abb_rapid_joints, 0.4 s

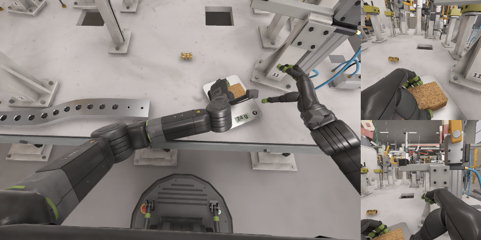R joints -6 53 0 124 4 -19 87, 506 -288 143, 59 54 -61, 81 -36 47, 96, tips 15 -12 123, 21 106 124, 4 106 125, -13 107 122, -28 104 102. L joints 53 -1 -76 86 -13 -71 117, 532 -178 44, 32 -56 -76, -92 -38 -11, 60, tips 16 -8 124, 20 -84 125, 4 -83 125, -13 -81 122, -28 -83 110. Torso joints 138. Camera 179 0 585, 39 3 -92, 4 -100 -1
T_ROB_R: MoveAbsJ [-6.3,52.8,0.1,123.5,3.6,-19.0,87.2], vmax, fine, tool0;
T_ROB_R: g_MoveTo 96.0;
T_ROB_R: Set_thumb [14.9,-12.0,123.1];
T_ROB_R: Set_index [21.1,105.6,124.2];
T_ROB_R: Set_middle [3.9,106.3,125.3];
T_ROB_R: Set_ring [-12.5,106.7,121.6];
T_ROB_R: Set_little [-28.2,104.4,102.2];
T_ROB_L: MoveAbsJ [53.2,-1.2,-75.5,85.8,-13.4,-70.5,117.5], vmax, fine, tool0;
T_ROB_L: g_MoveTo 60.2;
T_ROB_L: Set_thumb [16.1,-8.1,124.4];
T_ROB_L: Set_index [20.4,-84.0,125.4];
T_ROB_L: Set_middle [3.8,-82.7,125.3];
T_ROB_L: Set_ring [-12.9,-81.2,121.5];
T_ROB_L: Set_little [-27.9,-82.8,109.5];
Set_torso [137.5];

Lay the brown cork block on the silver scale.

T_ROB_R: MoveAbsJ [-6.6,54.6,-2.7,122.3,-4.3,-17.3,78.7], vmax, fine, tool0;
T_ROB_L: MoveAbsJ [54.7,1.3,-72.9,93.9,-10.1,-75.9,113.4], vmax, fine, tool0;
T_ROB_L: g_MoveTo 73.0;
T_ROB_L: Set_thumb [16.0,0.0,124.4];
T_ROB_L: Set_index [20.5,-93.3,125.5];
T_ROB_L: Set_middle [3.8,-92.3,125.3];
T_ROB_L: Set_ring [-12.9,-93.0,121.5];
T_ROB_L: Set_little [-27.0,-91.2,108.5];
